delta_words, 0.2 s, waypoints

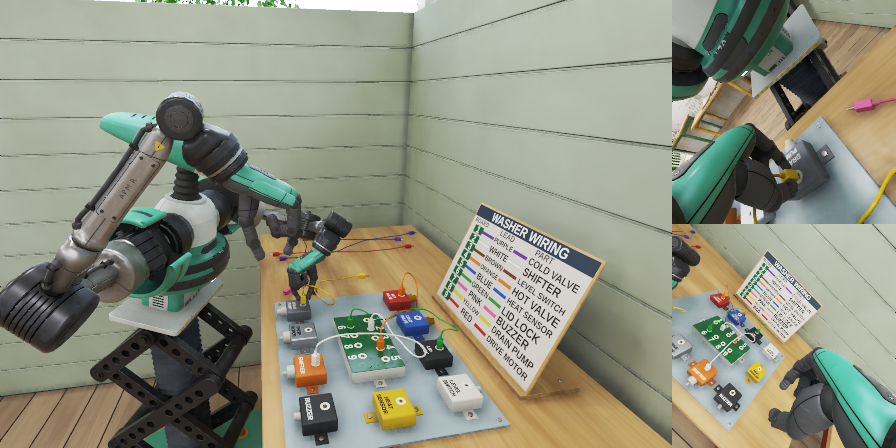R -92 217 533, 1 100 0, 92 -1 38, 15, tips 15 26 125, 15 68 125, 7 44 74, -10 40 66, -22 39 59. L -94 530 960, 4 98 -20, 98 0 19, 5, tips 15 -31 124, 16 -59 126, 7 -45 62, -10 -43 56, -22 -42 51. Base. Camera 594, 0 32 95, 100 0 0

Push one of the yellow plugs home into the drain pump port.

R up 1 away 1 open 1t500500500i500500500m500500500r500500500l501500499 L right 1 up 19 away 1 tipaway 2 open 3t500503500i499498500m500501501r500500500l501500500 B500500500
